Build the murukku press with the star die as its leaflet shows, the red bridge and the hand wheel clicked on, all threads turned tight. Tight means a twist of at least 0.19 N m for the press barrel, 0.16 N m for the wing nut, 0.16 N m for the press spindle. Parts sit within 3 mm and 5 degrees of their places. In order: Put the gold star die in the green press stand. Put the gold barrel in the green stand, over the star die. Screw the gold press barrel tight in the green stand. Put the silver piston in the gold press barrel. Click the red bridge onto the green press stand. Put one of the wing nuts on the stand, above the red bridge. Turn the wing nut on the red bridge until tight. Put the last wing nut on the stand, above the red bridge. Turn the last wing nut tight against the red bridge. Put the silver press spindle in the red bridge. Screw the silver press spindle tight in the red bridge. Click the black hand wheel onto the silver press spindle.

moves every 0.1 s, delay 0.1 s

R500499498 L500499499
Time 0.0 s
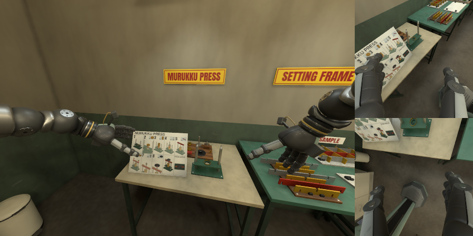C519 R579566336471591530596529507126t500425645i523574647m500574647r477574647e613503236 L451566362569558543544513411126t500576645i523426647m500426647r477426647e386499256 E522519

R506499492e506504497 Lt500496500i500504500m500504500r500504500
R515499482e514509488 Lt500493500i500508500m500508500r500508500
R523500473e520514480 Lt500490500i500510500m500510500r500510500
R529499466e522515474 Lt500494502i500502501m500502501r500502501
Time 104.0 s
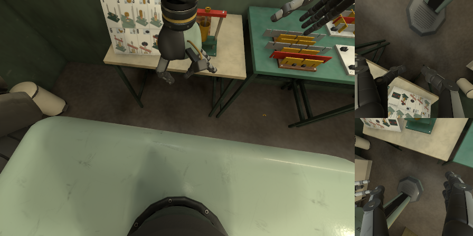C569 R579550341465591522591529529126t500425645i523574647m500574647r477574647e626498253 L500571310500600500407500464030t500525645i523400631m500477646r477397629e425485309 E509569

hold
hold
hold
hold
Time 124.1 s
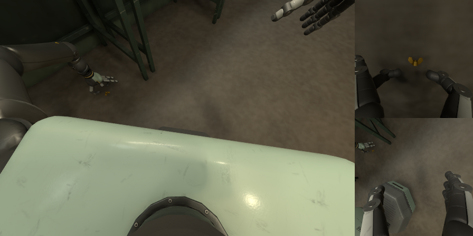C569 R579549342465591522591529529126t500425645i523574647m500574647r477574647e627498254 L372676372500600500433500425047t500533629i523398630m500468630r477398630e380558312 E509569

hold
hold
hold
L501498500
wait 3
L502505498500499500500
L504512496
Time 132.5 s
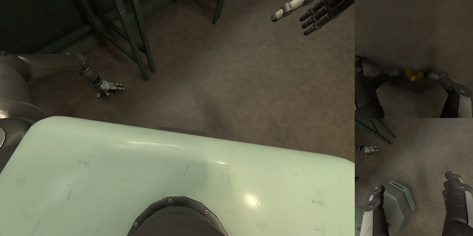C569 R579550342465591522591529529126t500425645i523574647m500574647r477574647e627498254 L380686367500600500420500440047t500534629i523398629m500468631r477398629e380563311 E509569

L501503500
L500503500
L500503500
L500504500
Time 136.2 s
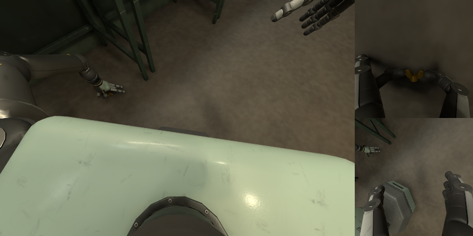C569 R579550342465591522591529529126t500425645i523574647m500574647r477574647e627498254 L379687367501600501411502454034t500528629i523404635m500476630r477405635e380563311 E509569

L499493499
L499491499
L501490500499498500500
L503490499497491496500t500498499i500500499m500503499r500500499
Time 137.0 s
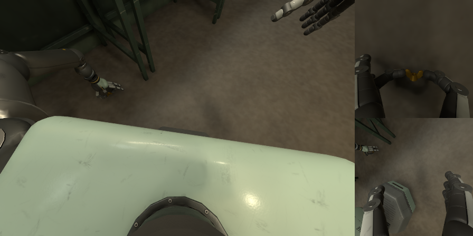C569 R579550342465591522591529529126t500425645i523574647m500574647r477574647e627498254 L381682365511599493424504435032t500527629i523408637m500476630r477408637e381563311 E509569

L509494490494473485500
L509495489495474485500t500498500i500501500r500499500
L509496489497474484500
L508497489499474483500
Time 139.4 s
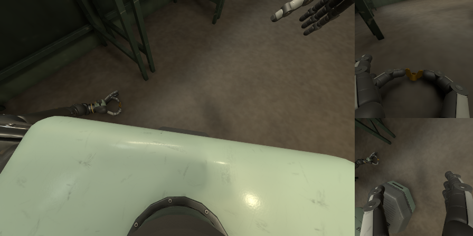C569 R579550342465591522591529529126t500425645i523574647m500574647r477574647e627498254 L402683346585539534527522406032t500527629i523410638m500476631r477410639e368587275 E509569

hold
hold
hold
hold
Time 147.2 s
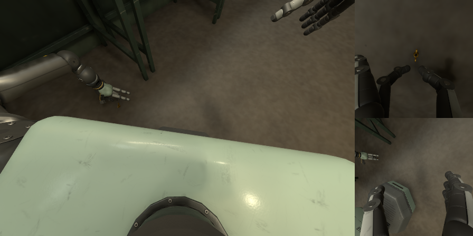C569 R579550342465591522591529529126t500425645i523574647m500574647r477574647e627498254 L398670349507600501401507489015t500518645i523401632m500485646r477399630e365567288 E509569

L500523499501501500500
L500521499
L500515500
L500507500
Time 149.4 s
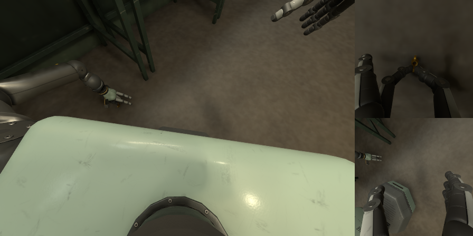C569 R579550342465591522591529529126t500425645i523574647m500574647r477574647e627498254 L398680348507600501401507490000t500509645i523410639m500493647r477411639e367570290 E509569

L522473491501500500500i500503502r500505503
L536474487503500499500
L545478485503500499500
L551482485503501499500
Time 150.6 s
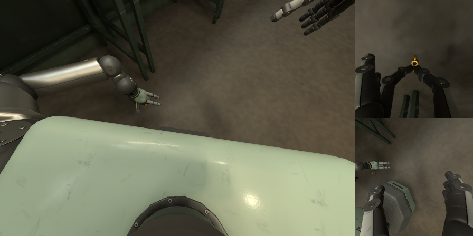C569 R579550342465591522591529529126t500425645i523574647m500574647r477574647e627498254 L454659336510598516401511493000t500509645i523413641m500493647r477417643e378575304 E509569

L554485502506501499500e545486545
L553484504506501499500e550480543
L554481506506501498500e555472540
L552479508507501498500e557466535
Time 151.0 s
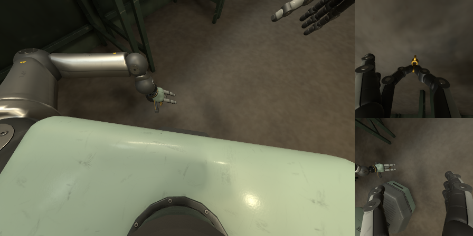C569 R579550342465591522591529529126t500425645i523574647m500574647r477574647e627498254 L478652337512596525401513496000t500509645i523413641m500493647r477417643e398569323 E509569

L550475510507501499500e558461530
L548471511507501499500e558452524
L544467513507501498500e553447516
L540463514507501498500e548451507
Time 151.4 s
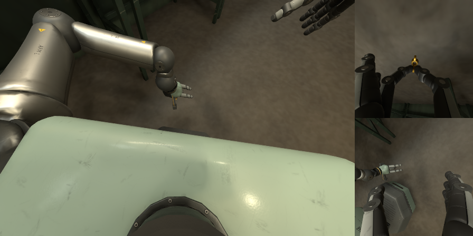C569 R579550342465591522591529529126t500425645i523574647m500574647r477574647e627498254 L499642342514593534401515499000t500509645i523413641m500493647r477417643e423552336 E509569

L534459514507501498500e539452500
L529456513507501499500e532453495
L524450513508501499500e525450490
L519448512507501498500e515456488
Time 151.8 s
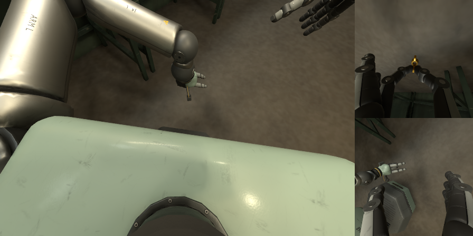C569 R579550342465591522591529529126t500425645i523574647m500574647r477574647e627498254 L514625348516588544401517501000t500509645i523413641m500493647r477417643e440530336 E509569

L513447511506501498500e506457485
L509445510505500499500e503456482
L507443507505500499500e498461482
L504443506505501499500e494466482
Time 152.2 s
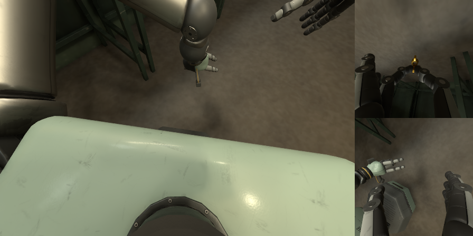C569 R579550342464591522591529529126t500425645i523574647m500574647r477574647e627498254 L521602353518583552402519504000t500509645i523413641m500493647r477417643e444510330 E509569

L501444505504501500500e493462477
L500445504503500500500e492464475
L500451502503500499500e492474480
L499461501
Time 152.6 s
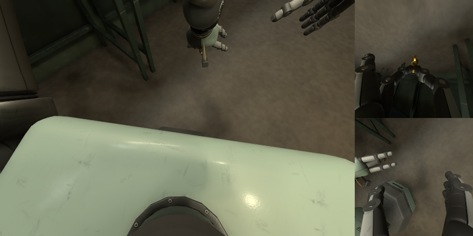C569 R579550342464591522591529529126t500425645i523574647m500574647r477574647e627498254 L522578356519580557402519506000t500509645i523413641m500493647r477417643e441494320 E509569

L499478500501500500500
L499493500
hold
hold
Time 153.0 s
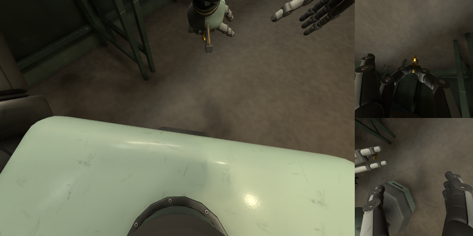C569 R579550342465591522591529529126t500425645i523574647m500574647r477574647e627498254 L522568356519579558402519506000t500509645i523413641m500493647r477417643e439489317 E509569

hold
hold
hold
L499500499
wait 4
R499496499 L500496500
R499492499e500493501 L500493500e500494500
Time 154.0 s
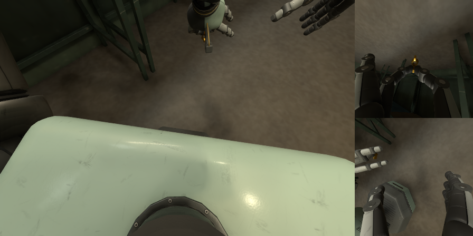C569 R579550342464591522591529529126t500425645i523574647m500574647r477574647e627498254 L522568356519579559402519506000t500509645i523413641m500493647r477417643e439489317 E509569

R499489500e500489501 L499489499e500489501
R500486500e500486501 L499486499e500486501
R500484499e500484501 L499484500e500485501
R499480499e500481501 L500480500e500482501
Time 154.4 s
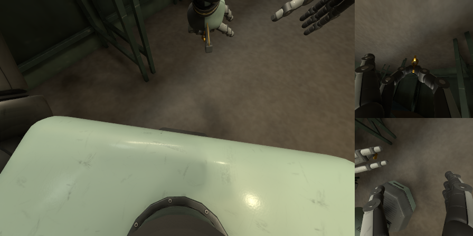C569 R579550342464591522591529529126t500425645i523574647m500574647r477574647e626499254 L522568356519579559402519506000t500509645i523413641m500493647r477417643e439490316 E509569

R499478500e499479502 L500478499e500480501
R500475500e499478502 L499475499e500479500
R500474499e498477501 L499474500e499478499
R499475499e498478501 L499475500e499479499
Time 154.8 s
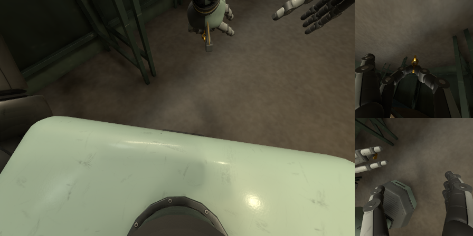C569 R579549341464591522591529529126t500425645i523574647m500574647r477574647e626499254 L522567356519579559402519506000t500509645i523413641m500493647r477417643e439490316 E509569

R499477500e499479502 L499478500e500480500
R499480500e500480502 L500480500e501481501
R499479500e500480501 L500479499e501481501
R499479499e500480501 L499479499e500481501
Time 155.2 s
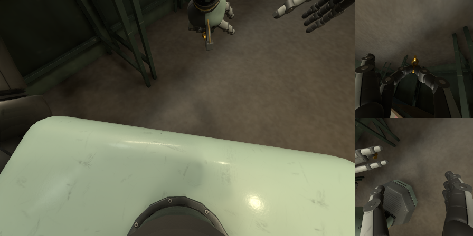C569 R579548342465591522591529529126t500425645i523574647m500574647r477574647e626498254 L522566356519579559402519506000t500509645i523413641m500493647r477417643e438489316 E509569

R499479499e500480501 L499480499e500481501
R499479499e500480501 L499479500e500480501
R500478500e499479501 L500478500e500479500
R500478500e499479501 L499478499e500480500
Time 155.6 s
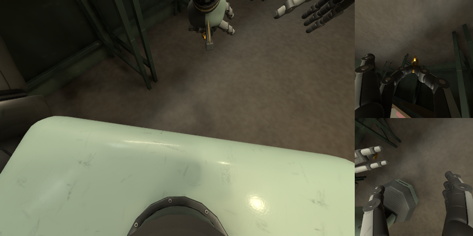C569 R579548341464591522591529529126t500425645i523574647m500574647r477574647e626499254 L522566356519579559402519506000t500509645i523413641m500493647r477417643e438490316 E509569

R499479499e500480501 L499479499e500481501
R499480499e500481501 L499480500e500481502
R499480499e500480502 L500480500e501481501
R499480500e500480502 L500480499e501481501
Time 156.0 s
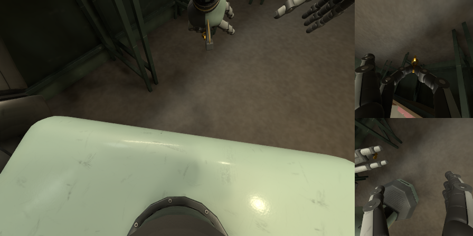C569 R579548341464591522591529529126t500425645i523574647m500574647r477574647e626498254 L522566356519579559402519506000t500509645i523413641m500493647r477417643e438490316 E509569

R499478499e499479501 L499478499e500480501
R499477499e499479501 L499478499e500480501
R499478499e500480502 L499479499e500480501
R499478500e499479502 L499477500e500479500
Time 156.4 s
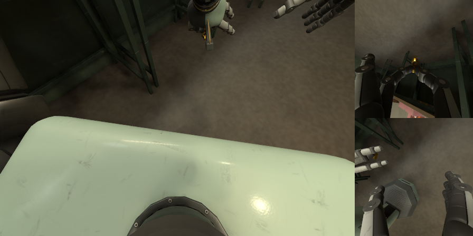C569 R579548341465591522591529529126t500425645i523574647m500574647r477574647e626498254 L522566356519579559402519506000t500509645i523413641m500493647r477417643e438490316 E509569

R499478500e499479501 L499478500e500480500
R499480499e500481501 L499481499e501482501
R500479499e500480501 L499480499e501481501
R500479499e500479501 L499479499e500480501
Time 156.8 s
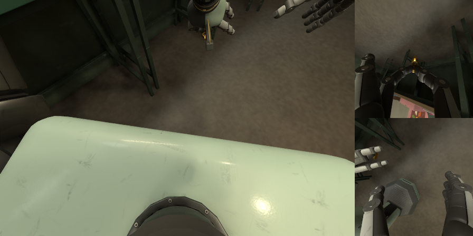C569 R579548341465591522591529529126t500425645i523574647m500574647r477574647e626498254 L522566356519579559402519506000t500509645i523413641m500493647r477417643e438489316 E509569

R499477499e499478501 L499477499e500479501
R498479499e500479502 L499479499e501480501
R499479500e500479502 L500479500e501480501
R499478500e500479502 L500478500e501480501
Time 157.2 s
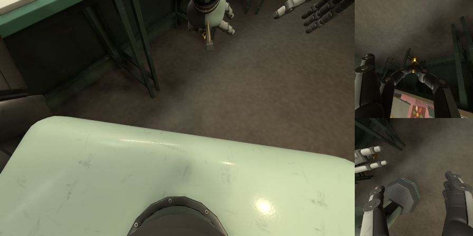C569 R579548341465591522591529529126t500425645i523574647m500574647r477574647e626499254 L522567356519579559402519506000t500509645i523413641m500493647r477417643e438490316 E509569

R499478499e499479501 L499478499e500480501
R499478499e499479501 L499478499e500480501
R499478499e499479501 L499478499e500480500
R499478499e499480502 L499479499e500480500
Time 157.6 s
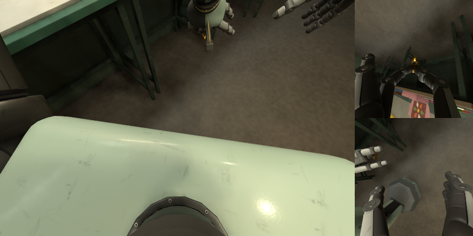C569 R579548341464591522591529529126t500425645i523574647m500574647r477574647e626499254 L522566356519579559402519506000t500509645i523413641m500493647r477417643e438490316 E509569

R499478499e500480502 L499479499e500481501
R499479499e500480502 L499479499e500481501
R499479499e499479501 L499478500e500480501
R499480499e500480501 L499479500e500481501
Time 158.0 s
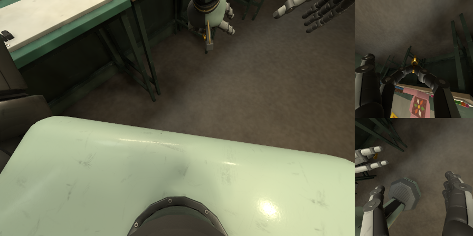C569 R579548341465591522591529529126t500425645i523574647m500574647r477574647e626499254 L522566356519579559402519506000t500509645i523413641m500493647r477417643e438489316 E509569

R499479499e499479502 L499479499e500480501
R499479499e500480502 L499480499e501480501
R499481500e500480502 L499481499e501481502
R499485499e501483502 L499485499e501483503
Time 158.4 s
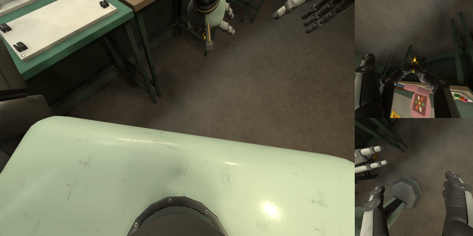C569 R579548341465591522591529529126t500425645i523574647m500574647r477574647e626499254 L522567356519579559402519506000t500509645i523413641m500493647r477417643e438490316 E509569

R499488499e501487501 L499488499e501487502
R499492499e500492501 L499492499e501493501
R499495499 L499495499e500497500
hold
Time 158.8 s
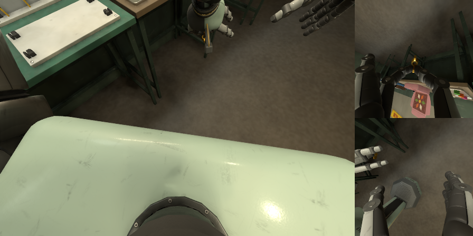C569 R579550341465591522591529529126t500425645i523574647m500574647r477574647e627499254 L522568356519579559402519506000t500509645i523413641m500493647r477417643e439489316 E509569

hold
hold
R499495499e499497502 L499496499e500498501
R499491499e499492502 L499491499e500493501
R498486499e499486502 L499485499e500488501
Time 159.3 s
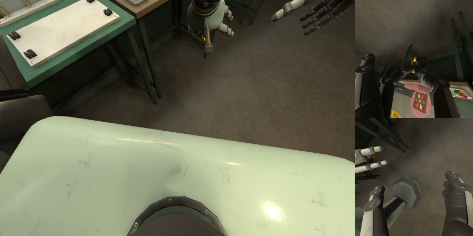C569 R579550341464591522591529529126t500425645i523574647m500574647r477574647e626499254 L522568356519579559402519506000t500509645i523413641m500493647r477417643e439489316 E509569

R498481499e499482502 L499481499e500483501
R499476499e499479502 L499477499e500480500
R499473499e497476502 L499473499e499478499
R499474499e498477502 L499474499e499479500
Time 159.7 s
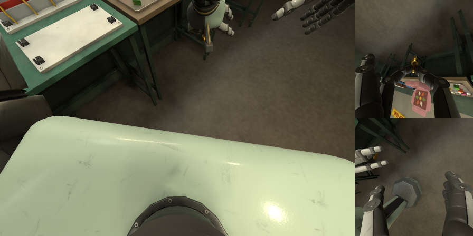C569 R579549341464591522591529529126t500425645i523574647m500574647r477574647e626499254 L522567356519579559402519506000t500509645i523413641m500493647r477417643e438490316 E509569

R499477499e499479502 L499478500e500480501
R499480500e499480502 L499480500e500481501
R499480500e499480502 L499480499e500481501
R499479499e499480502 L499479499e500481501
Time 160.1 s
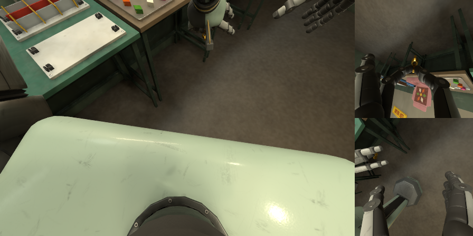C569 R579548341464591522591529529126t500425645i523574647m500574647r477574647e626498254 L522566356519579559402519506000t500509645i523413641m500493647r477417643e438489316 E509569

R499478499e499479501 L499478499e500481501
R499479499e499480501 L499479499e500481501
R498480499e500481502 L499481499e500481501
R499480499e500480502 L499480499e500481501
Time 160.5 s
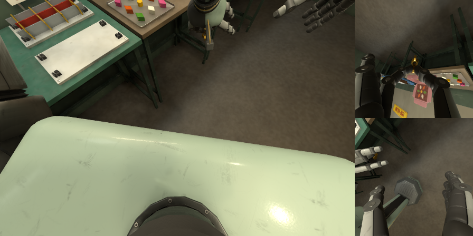C569 R579548341465591522591529529126t500425645i523574647m500574647r477574647e626498254 L522566356519579559402519506000t500509645i523413641m500493647r477417643e438489316 E509569

R499479499e499479502 L499478499e500480501
R499478499e499479502 L499478499e500480501
R498479499e500480502 L498479499e500481501
R498479499e500480502 L498480499e500481501
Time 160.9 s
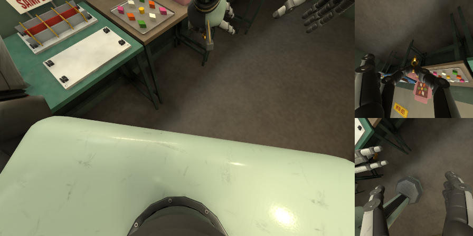C569 R579548341465591522591529529126t500425645i523574647m500574647r477574647e626498254 L522566356519579559402519506000t500509645i523413641m500493647r477417643e438489316 E509569

R499478499e499479502 L499478499e500480501
R499478499e499479501 L499478499e501480501
R499479499e499479501 L499479499e501481501
R499482499e500481502 L499482499e501482502
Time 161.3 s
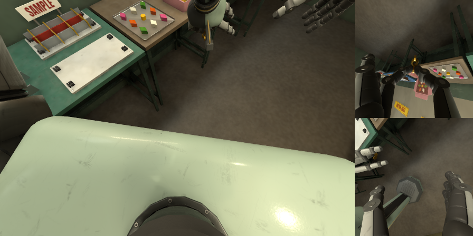C569 R579548341464591522591529529126t500425645i523574647m500574647r477574647e626499254 L522566356519579559402519506000t500509645i523413641m500493647r477417643e438489316 E509569

R498486499e502484502 L499486499e502484503
R498492499e501490502 L499492499e501490502
hold
hold
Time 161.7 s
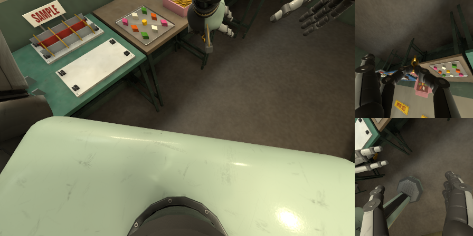C569 R579550341465591522591529529126t500425645i523574647m500574647r477574647e626498254 L522568356519579559402519506000t500509645i523413641m500493647r477417643e439489316 E509569

hold
hold
hold
B500501501
B499505503
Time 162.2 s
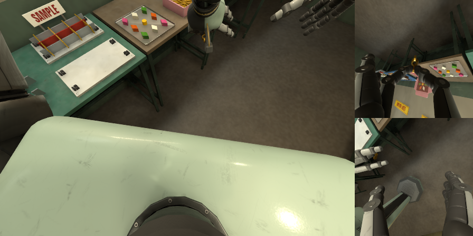C569 R579550341465591522591529529126t500425645i523574647m500574647r477574647e626498254 L522568356519579559402519506000t500509645i523413641m500493647r477417643e439489316 E509569

B498511506
B497517509
B496524513
R497498499 B494530517
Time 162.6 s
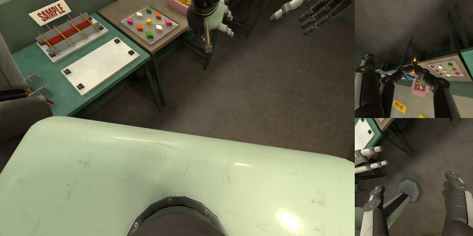C569 R578550341464591522591529529126t500425645i523574647m500574647r477574647e627498253 L521568356519579559402519506000t500509645i523413641m500493647r477417643e439489316 E509569

B493535520
B492540523
B491545525
B490549528
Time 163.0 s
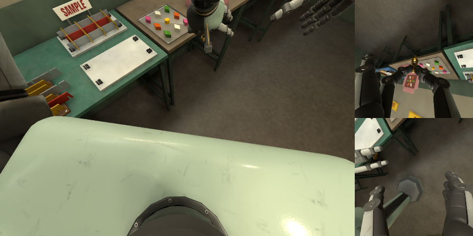C569 R579550341464591522591529529126t500425645i523574647m500574647r477574647e629498252 L522568356519579559402519506000t500509645i523413641m500493647r477417643e441489316 E509569

L498499499 B490553531
B489557533
B487561535
B486564537
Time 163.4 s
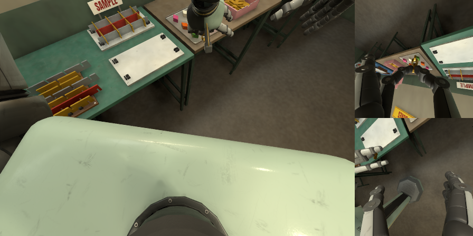C569 R579550341464591522591529529126t500425645i523574647m500574647r477574647e630498252 L522568356519579559402519506000t500509645i523413641m500493647r477417643e442489316 E509569

B486567539
B486569540
B485571541
B485572541
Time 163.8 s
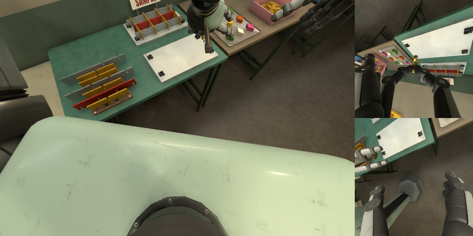C569 R579550341464591522591529529126t500425645i523574647m500574647r477574647e630498251 L522568356519579559402519506000t500509645i523413641m500493647r477417643e443489317 E509569

B485571541
B485572542
B485571541
B485571540
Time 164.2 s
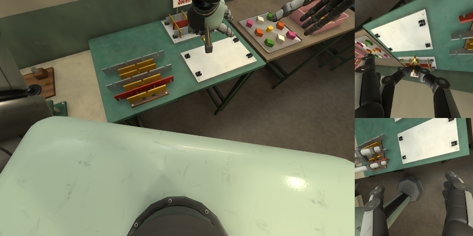C569 R579550341465591522591529529126t500425645i523574647m500574647r477574647e631498251 L522568356519579559402519506000t500509645i523413641m500493647r477417643e444489317 E509569

B485569539
B486567539
B487564537
B488562535
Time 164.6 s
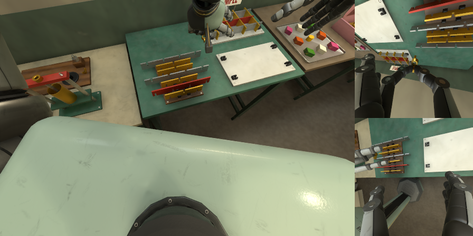C569 R579550341465591522591529529126t500425645i523574647m500574647r477574647e631498251 L522568356519579559402519506000t500509645i523413641m500493647r477417643e444489317 E509569

B488558533
B489553531
B490550529
B491545526
